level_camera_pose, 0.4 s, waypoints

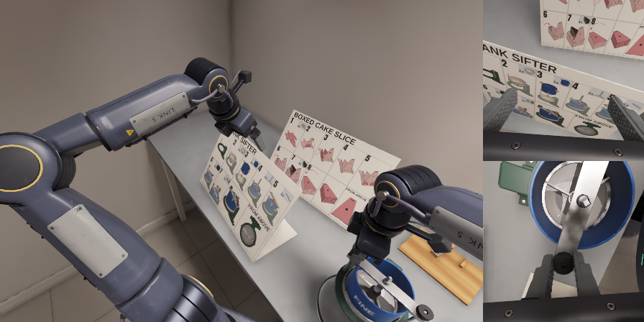R 265 494 234, 0 100 0, -52 0 -86, 23. L 12 363 504, 35 87 35, 71 0 -71, 110. Base. Head 35 42. Camera 721, 0 67 74, 100 0 0
R566624309500600500448500414023 L503591376535587535571500429110 B500500500 E500500

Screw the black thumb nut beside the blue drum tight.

R566624309500600500485500401034 L503591376535587536571501429110
